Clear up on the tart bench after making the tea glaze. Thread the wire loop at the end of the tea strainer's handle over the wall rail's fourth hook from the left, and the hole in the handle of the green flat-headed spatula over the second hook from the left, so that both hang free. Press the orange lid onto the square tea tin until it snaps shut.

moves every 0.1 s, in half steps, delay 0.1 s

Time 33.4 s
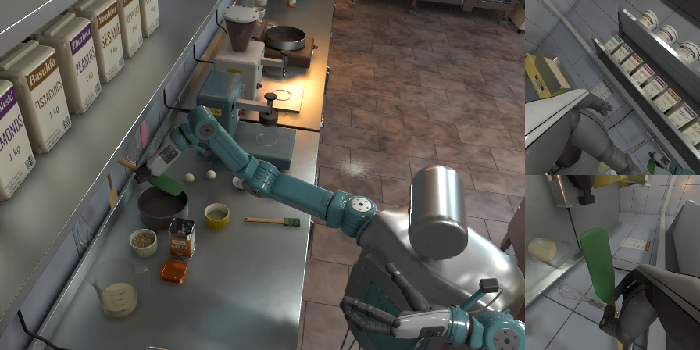C539 R432704494427561532466507406005t518533606i518559608m506545563e516725515 L561669379436499577576493564096t515512623i521394624m504394625e629726317

R478498505
Rt500506497i502492496
Rt500503498i501495497m500500499
Rt500502499
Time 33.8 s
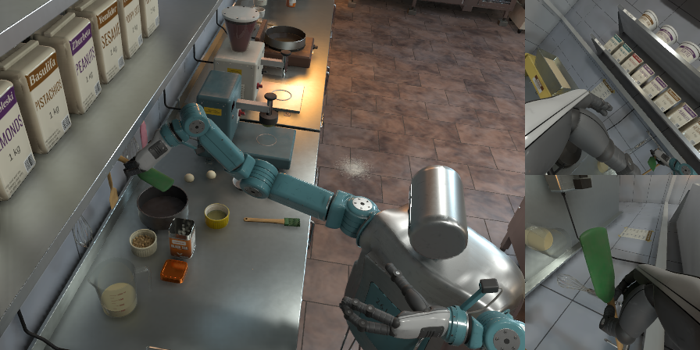C539 R427703496428559536461508408005t518533606i518559608m506545563e514722511 L561669379436499577576493564096t515512623i521394624m504394625e629726317

R498500499m501500500
R497504501m500500501
R497508501499500497500
R497510501498502496500
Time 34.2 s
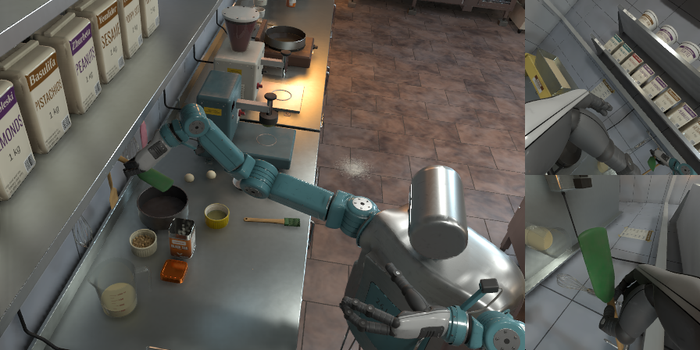C539 R426703496428559536461508408005t518533607i518559608m507545563e514722511 L561669379436499577576493564096t515512623i521394624m504394625e629726317

R496510500498502496500
hold
hold
hold
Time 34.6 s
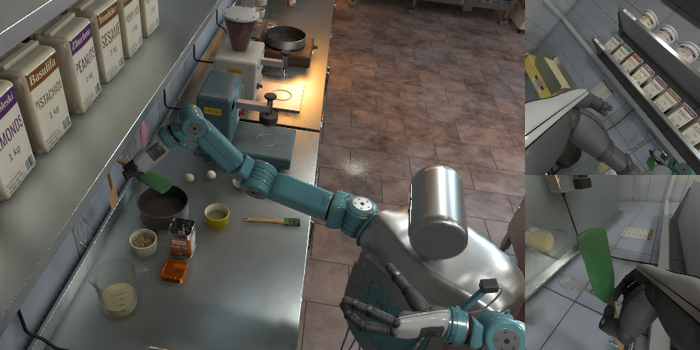C539 R426705496430561536460508409005t518533607i518559608m506545563e514722511 L561669379436499577576493564096t515512623i521394624m504394625e629726317

R500498500502500497500
R500498500504500493500
R501500498
R501504498
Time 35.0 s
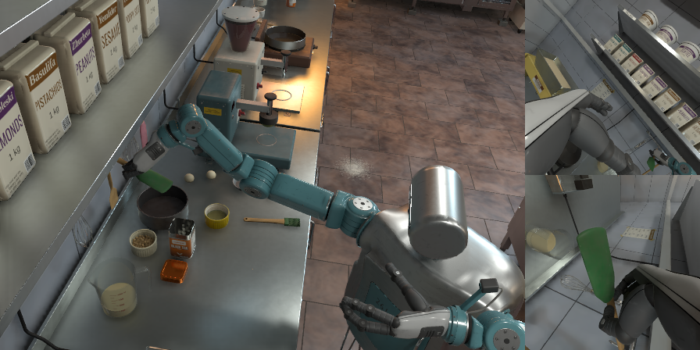C539 R426705496431562537460510409005t518533607i518559608m506545563e514720509 L561669379436499577576493564096t515512623i521394624m504394625e629726317

R500508500
R500510500
R500512500
R500512500
